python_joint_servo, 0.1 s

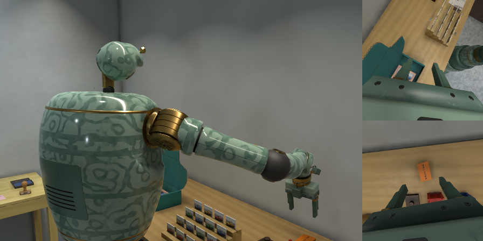R joints 52 62 -55 70 93 -81 41, 511 -527 904, 20 -5 -98, -23 -97 0, 82. L joints 59 35 -44 95 122 -113 -11, 486 132 1045, -6 -51 -86, -100 10 0, 50. Torso joints 388. Base. Camera -729 -775 1459, 83 53 -17, 54 -84 -1
right.servo_j([0.906, 1.079, -0.957, 1.218, 1.625, -1.414, 0.708])
right.gripper.move(0.082)
left.servo_j([1.024, 0.608, -0.777, 1.652, 2.137, -1.972, -0.193])
left.gripper.move(0.050)
torso.move(0.388)
base.move(0.000, 0.000, 0.000)

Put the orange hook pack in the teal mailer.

right.servo_j([0.907, 1.080, -0.958, 1.223, 1.623, -1.416, 0.714])
left.servo_j([1.022, 0.610, -0.775, 1.651, 2.139, -1.972, -0.196])
base.move(-0.003, -0.015, 0.009)
